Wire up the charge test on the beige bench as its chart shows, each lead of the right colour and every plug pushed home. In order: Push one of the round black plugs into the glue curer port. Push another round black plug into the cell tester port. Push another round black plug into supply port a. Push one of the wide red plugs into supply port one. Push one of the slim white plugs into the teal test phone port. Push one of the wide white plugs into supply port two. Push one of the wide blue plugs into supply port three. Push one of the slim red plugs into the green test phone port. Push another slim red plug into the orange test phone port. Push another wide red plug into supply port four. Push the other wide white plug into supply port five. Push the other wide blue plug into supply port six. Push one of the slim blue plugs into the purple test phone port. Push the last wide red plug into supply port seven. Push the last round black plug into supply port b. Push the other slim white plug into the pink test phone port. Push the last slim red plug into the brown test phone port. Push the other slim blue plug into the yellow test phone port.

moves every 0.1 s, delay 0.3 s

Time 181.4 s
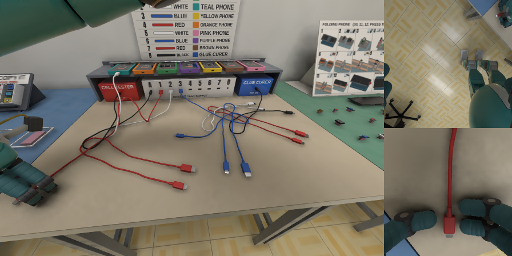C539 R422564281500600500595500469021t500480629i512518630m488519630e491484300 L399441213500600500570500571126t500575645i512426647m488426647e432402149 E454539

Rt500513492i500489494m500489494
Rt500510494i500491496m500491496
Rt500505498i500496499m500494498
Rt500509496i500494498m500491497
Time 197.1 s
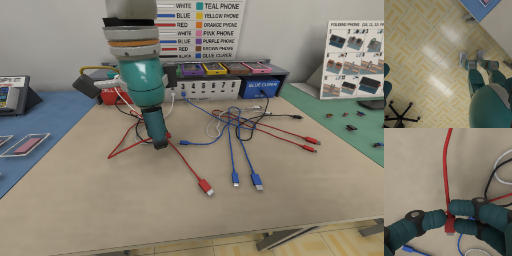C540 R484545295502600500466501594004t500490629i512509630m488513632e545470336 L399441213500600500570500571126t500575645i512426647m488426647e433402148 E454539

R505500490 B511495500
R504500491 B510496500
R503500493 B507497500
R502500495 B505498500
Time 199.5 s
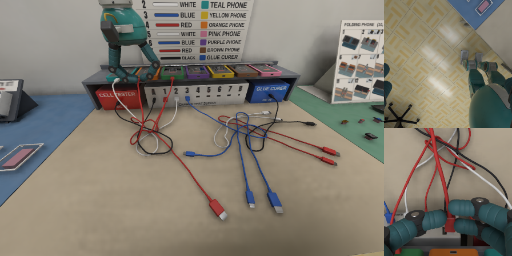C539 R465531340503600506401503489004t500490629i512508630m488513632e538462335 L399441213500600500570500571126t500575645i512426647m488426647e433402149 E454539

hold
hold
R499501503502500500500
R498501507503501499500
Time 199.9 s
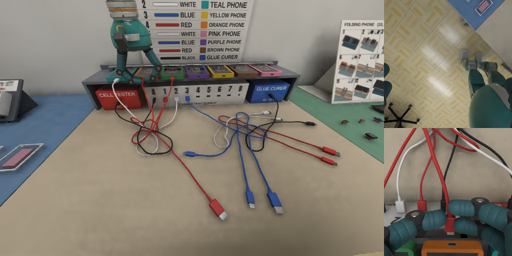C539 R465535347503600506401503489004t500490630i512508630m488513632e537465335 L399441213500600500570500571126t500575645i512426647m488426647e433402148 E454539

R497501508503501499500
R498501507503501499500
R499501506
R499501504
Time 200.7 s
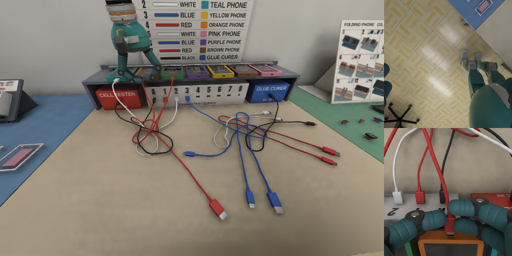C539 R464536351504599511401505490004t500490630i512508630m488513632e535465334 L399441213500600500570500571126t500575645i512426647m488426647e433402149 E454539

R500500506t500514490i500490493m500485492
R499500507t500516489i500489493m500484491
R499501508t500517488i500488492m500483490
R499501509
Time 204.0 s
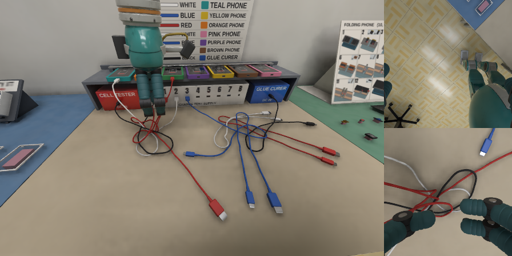C539 R480538312495600501531503405025t500478629i512520631m488520631e552462337 L399441213500600500570500571126t500575645i512426647m488426647e433402149 E454539

R513513475500457499500e493503499
R513513475501457499500
R513512475501458499500
R513512476501460499500
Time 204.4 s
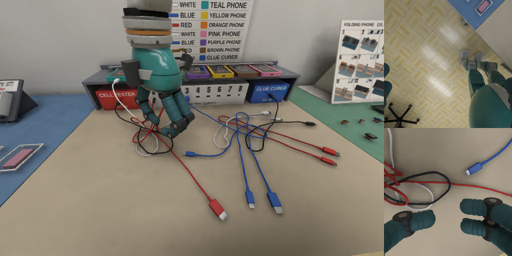C539 R486543301497600499583502444025t500478629i512520631m488520631e551465337 L399441213500600500570500571126t500575645i512426647m488426647e433402149 E454539

R511510479501465499500
R508508483501471499500
R506506488500479500500
R504504492500487500500
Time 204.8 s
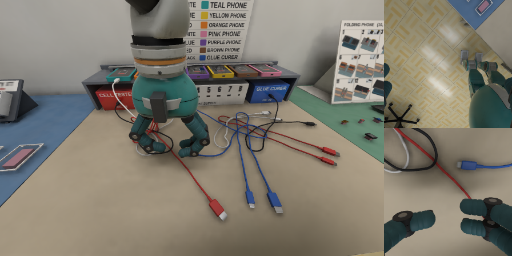C539 R491549290499600499600501505025t500478629i512520631m488520631e547467336 L399441213500600500570500571126t500575645i512426647m488426647e433402149 E454539

R502502496500494500500
R500500499500498500500
R500500500
hold
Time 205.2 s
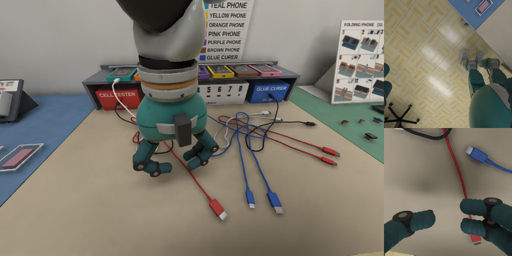C539 R494552284500600500593500537025t500478629i512520631m488520631e544469336 L399441213500600500570500571126t500575645i512426647m488426647e433402149 E454539

B500499501
B493496508
B479489521
B466481535
B457476545
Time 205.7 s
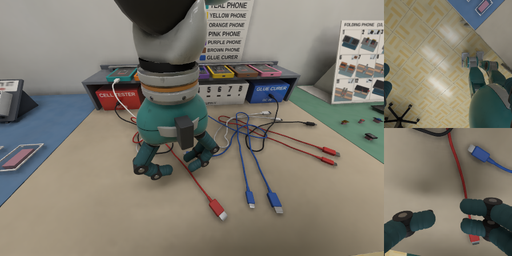C539 R494552284500600500592500539025t500478629i512520631m488520631e544469336 L399441213500600500570500571126t500575645i512426647m488426647e433402149 E454539

B453474550
B454474548
B462478540
B474485528
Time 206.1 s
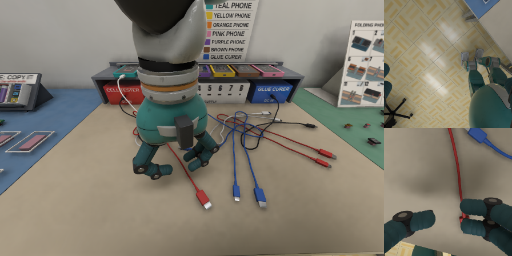C539 R494552284500600500592500539025t500478629i512520631m488520631e544469336 L399441213500600500570500571126t500575645i512426647m488426647e433402149 E454539

B488494514
hold
hold
hold
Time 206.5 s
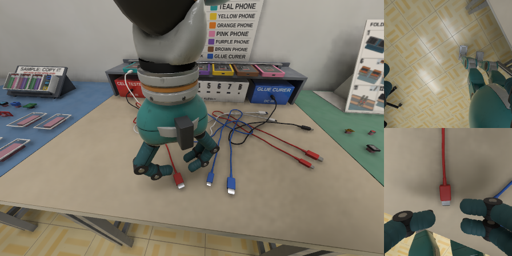C539 R494552284500600500592500539025t500478629i512520631m488520631e542470336 L399441213499600501570500571126t500575645i512426647m488426647e432402149 E454539

hold
hold
hold
hold
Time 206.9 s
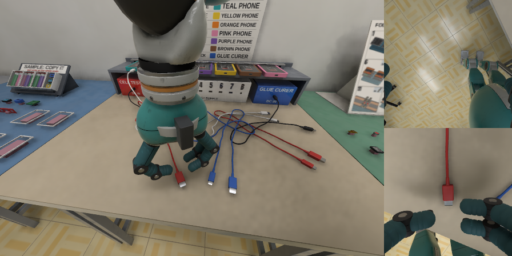C540 R494552284500600500592500539025t500478629i512520631m488520631e544469335 L399441213500600500570500571126t500575645i512426647m488426647e433402148 E454539

hold
hold
R498506504
R496514508500499500500
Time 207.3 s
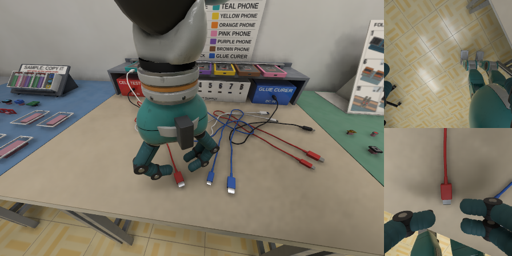C539 R494552284500600500592500539025t500478629i512520631m488520631e544469336 L399441213500600500570500571126t500575645i512426647m488426647e433402149 E454539

R495522511500498500500
R495526512500498500500
R497523508
R498516502
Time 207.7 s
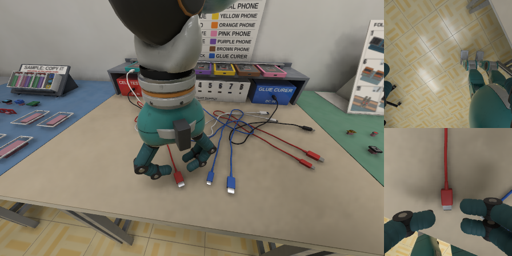C539 R493555286500600500592500540025t500478629i512520631m488520631e544471336 L399441213500600500570500571126t500575645i512426647m488426647e433402149 E454539

R499508500
hold
R501502500
hold
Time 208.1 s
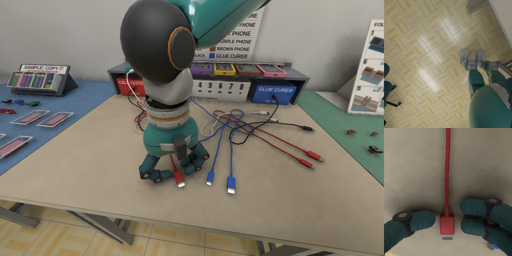C539 R492564289500600500591500541025t500478629i512520631m488520631e544476335 L399441213500600500570500571126t500575645i512426647m488426647e433402148 E454539

Rt500504501i500496501m500496501
Rt500504499i500498499m500498499
R500501500t500510496i500493497m500494497
R500501500t500514493i500490495m500490495
hold
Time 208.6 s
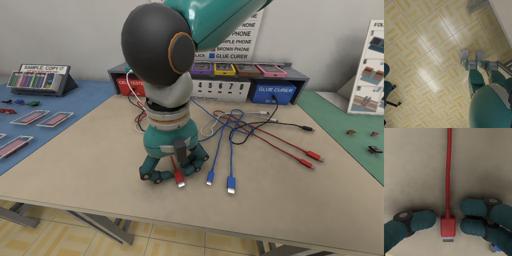C539 R492564289500600500591500541022t500480629i512519630m488519630e544476335 L399441213500600500570500571126t500575645i512426647m488426647e433402149 E454539

Rt500507497i500495498m500493498
Ri500496499
Rt500511494i500492497m500488496
Rt500512493i500490496m500487495
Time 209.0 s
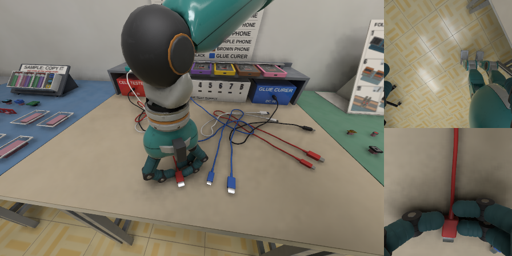C539 R492564289500600500591500541009t500488627i512512627m488516628e543476335 L399441213500600500570500571126t500575645i512426647m488426647e433402149 E454539

Rt500513492m500486494
R501500500t500514491i500490495
R501496500i500490495m500486493
R500492500
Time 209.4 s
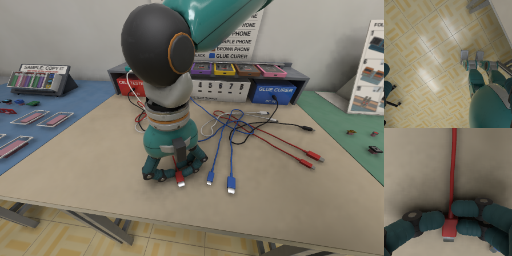C539 R492564289500600500591500541008t500488628i512511628m488515630e544476335 L399441213500600500570500571126t500575645i512426647m488426647e433402148 E454539

R499486500t500515491i500490495m500485493 L500500500
R500481500
R500480500
R500482500t500515490i500489494m500484492
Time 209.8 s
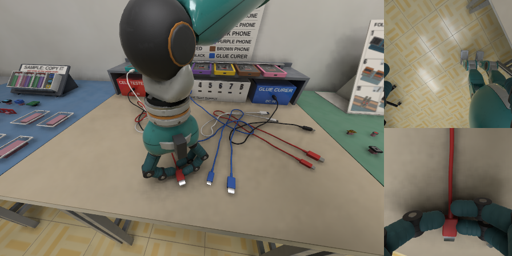C539 R492562289500600500591500541008t500488628i512511629m488515630e544475335 L399441213500600500570500571126t500575645i512426647m488426647e433402149 E454539

R500486499
R500490500
R500494500
hold
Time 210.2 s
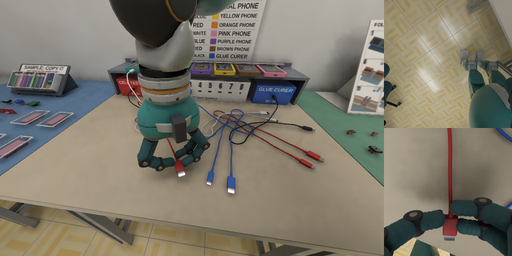C539 R492554289500600500591500541008t500488629i512511629m488516631e545470336 L399441213500600500570500571126t500575645i512426647m488426647e433402149 E454539

hold
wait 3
R500500501500506500500
R500499502500513500500
R501498504500522500500
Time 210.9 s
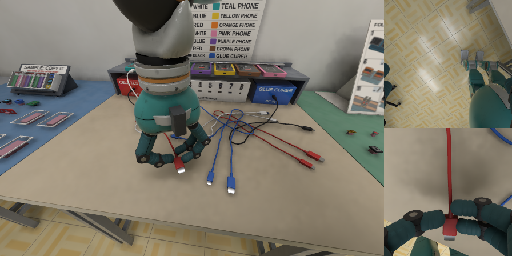C539 R492552289500600500591500541007t500488629i512511629m488515631e545468336 L399441213500600500570500571126t500575645i512426647m488426647e433402149 E454539

R502498505500530500500
R502498506500537500500
R502497507500541500500
R502497507500543500500
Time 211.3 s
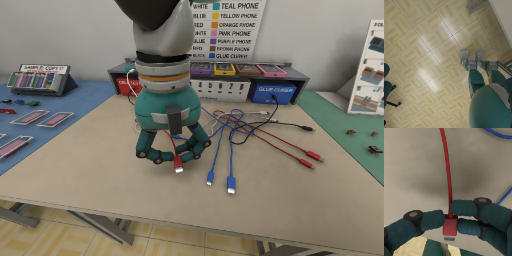C539 R492551290500600500597500523007t500488629i512511629m488515631e546468336 L399441213500600500570500571126t500575645i512426647m488426647e433402149 E454539

R502497507500544500500
R502498507500544500500
R502497507501543500500
R501497507500543500500
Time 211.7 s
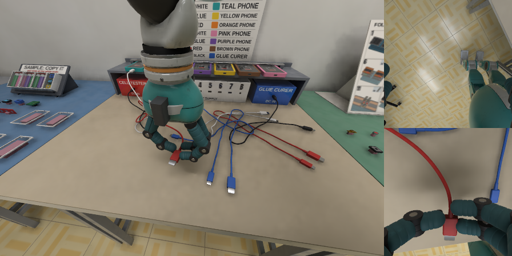C539 R493550292500600500593500464007t500488629i512511629m488515631e550470336 L399441213500600500570500571126t500575645i512426647m488426647e433402148 E454539

R502497506500544500500e506499500
R502497507500544500500
R502497507500543500500
R502498507500543499500
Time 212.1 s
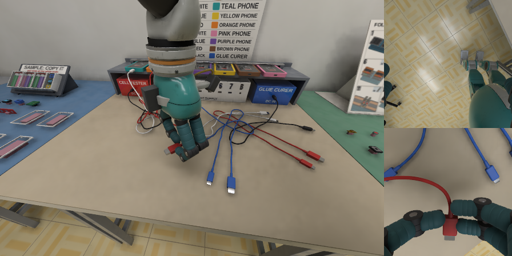C539 R494549295500600500552500415007t500488629i512510629m488515631e554471337 L399441213500600500570500571126t500575645i512426647m488426647e433402149 E454539

R502498506500543500500
R502497507500543500500
R502497507500543500500
R502497507500544500500
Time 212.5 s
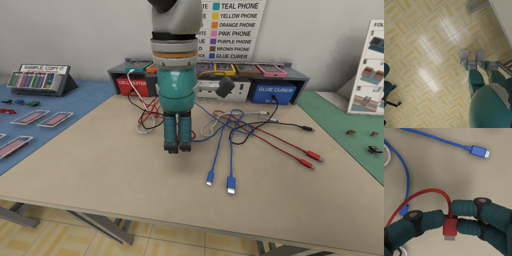C539 R495548298500600500489500401007t500488629i512510629m488515631e557471337 L399441213500600500570500571126t500575645i512426647m488426647e433402149 E454539

R502497506500544500500
R502497506500543500500e506498500
R502497507500543500500e506497500
R502497507500544500500
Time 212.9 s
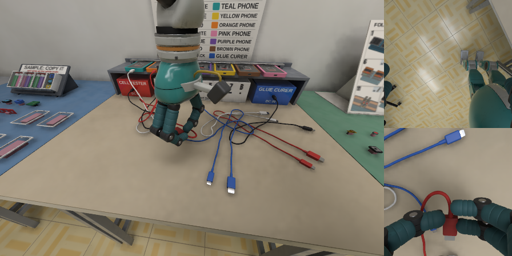C539 R496546301500600500437500422007t500488629i512510629m488515631e561472336 L399441213500600500570500571126t500575645i512426647m488426647e433402149 E454539

R502498507500544500500
R502497507501543500500
R502497507500543500500
R502497507500544500500
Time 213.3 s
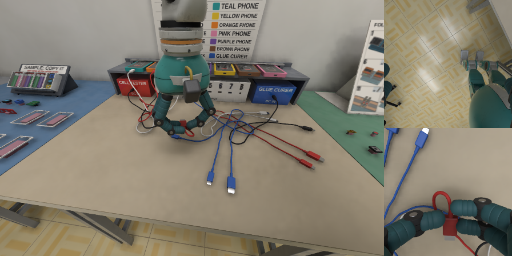C539 R497545304500600500401500485007t500488629i512510629m488515631e563472336 L399441213500600500570500571126t500575645i512426647m488426647e433402149 E454539

R502497507500543500500
R502497506500542500500
R502498506500541500500e504497500
R502498506500536500500
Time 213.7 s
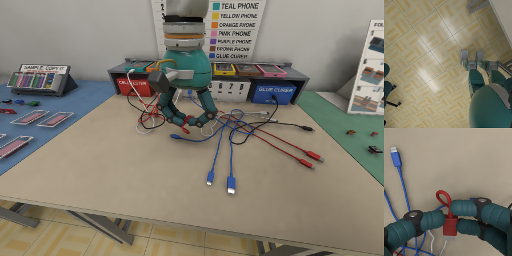C539 R498544307500600500413500549007t500488629i512510629m488515631e566472336 L399441213500600500570500571126t500575645i512426647m488426647e433402149 E454539

R502498507500530500500
R502498510500521500500
R502499515500512500500
R503500521500498500500
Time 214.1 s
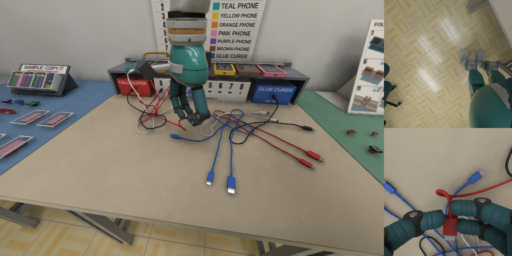C539 R498542310500600500455500589007t500488629i512510629m488515631e568472336 L399441213500600500570500571126t500575645i512426647m488426647e433402149 E454539

R503501525500484500500
R503501529500473500500
R504501532501465500500
R504501532500463500500
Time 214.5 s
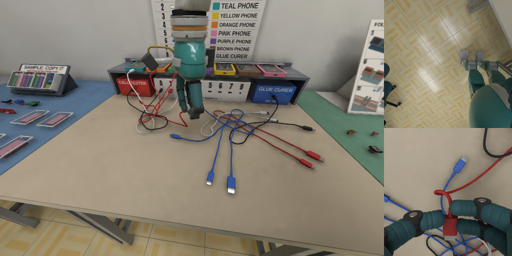C539 R500542317500600500471500596007t500488629i512510629m488515631e571470335 L399441213500600500570500571126t500575645i512426647m488426647e433402148 E454539

R504499530500465500500
R503493527501469500500
R503487523501474499500
R504478520501477499500
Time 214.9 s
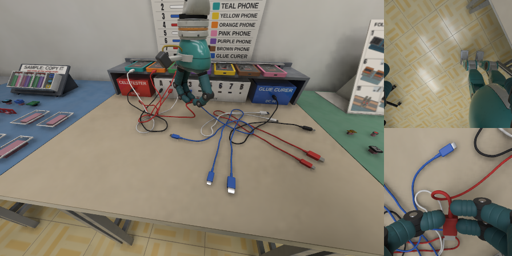C539 R501543330500600500431500572007t500488629i512510629m488515631e575468335 L399441213500600500570500571126t500575645i512426647m488426647e433402148 E454539

R505473519501479498500
R505475520502480498500
R505484520502481498500e501489499
R505499521501483499500
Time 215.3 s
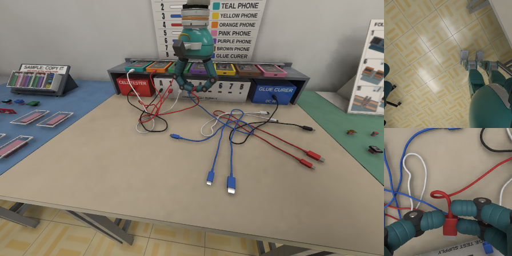C539 R503537340501600501408500539007t500488629i512510629m488515631e577465334 L399441213500600500570500571126t500575645i512426647m488426647e433402148 E454539

R504515522501487499500
R504532523500492499500
R503540524500496500500
R502540521
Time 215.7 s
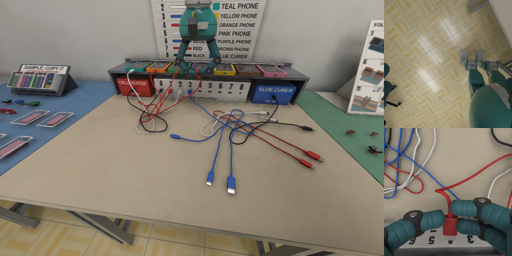C539 R505530350502600503401502511007t500488629i512510629m488515631e577461334 L399441213500600500570500571126t500575645i512426647m488426647e433402148 E454539

R502534517501500500500
R502525512
R501517508
R500508505t500513492i500492496m500486494
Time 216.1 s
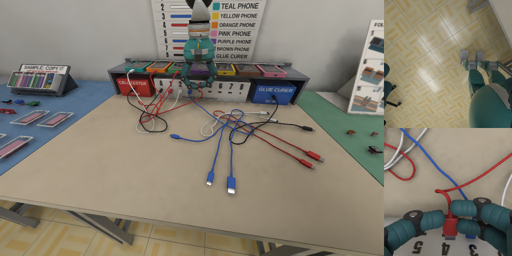C540 R507546359503600503400503503007t500488629i512510629m488515631e575469335 L399441213500600500570500571126t500575645i512426647m488426647e433402148 E454539

Rt500511493i500493496m500488494
R500500500
hold
hold
